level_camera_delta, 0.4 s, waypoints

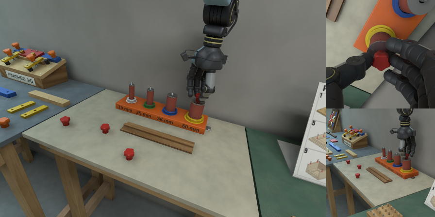R 171 242 571, 0 100 1, -18 0 98, 25, tips 0 -24 176, 30 16 176, 0 24 178, -30 17 176. Camera 384, 6 49 87, 99 -12 0

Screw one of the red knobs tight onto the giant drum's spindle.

R499498501500595500485t500511496i500500500m500490497r500500500
